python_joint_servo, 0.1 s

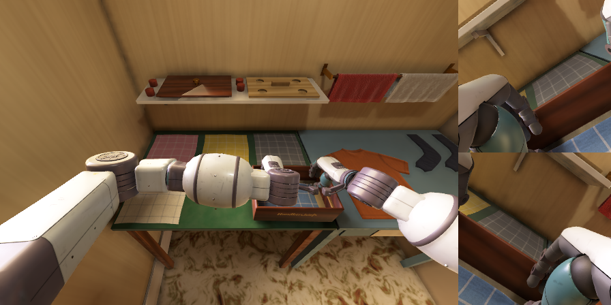R joints 24 67 -24 127 19 -55 57, 602 -350 103, 22 0 -97, 97 0 22, 22, tips 21 37 153, 30 79 155, 6 79 154. L joints 83 15 -93 112 12 -97 94, 607 -160 104, 23 0 -97, -97 0 -23, 23, tips 21 -36 153, 30 -79 155, 6 -80 154. Torso joints 495. Base. Head 0 46. Camera 187 0 683, 70 0 -72, 0 -100 0
right.servo_j([0.416, 1.177, -0.424, 2.217, 0.337, -0.953, 0.996])
right.gripper.move(0.022)
right.move_thumb(0.021, 0.037, 0.153)
right.move_index(0.030, 0.079, 0.155)
right.move_middle(0.006, 0.079, 0.154)
left.servo_j([1.457, 0.266, -1.622, 1.961, 0.201, -1.686, 1.643])
left.gripper.move(0.023)
left.move_thumb(0.021, -0.036, 0.153)
left.move_index(0.030, -0.079, 0.155)
left.move_middle(0.006, -0.080, 0.154)
torso.move(0.495)
base.move(0.000, 0.000, 0.000)
head.move(-0.002, 0.798)

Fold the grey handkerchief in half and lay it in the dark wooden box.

right.servo_j([0.521, 1.194, -0.434, 2.230, 0.484, -1.038, 0.936])
right.gripper.move(0.037)
right.move_thumb(0.021, 0.027, 0.153)
right.move_index(0.030, 0.088, 0.155)
right.move_middle(0.006, 0.088, 0.154)
left.servo_j([1.495, 0.265, -1.556, 1.971, 0.309, -1.708, 1.597])
left.gripper.move(0.040)
left.move_thumb(0.021, -0.026, 0.153)
left.move_index(0.030, -0.090, 0.155)
left.move_middle(0.006, -0.090, 0.154)
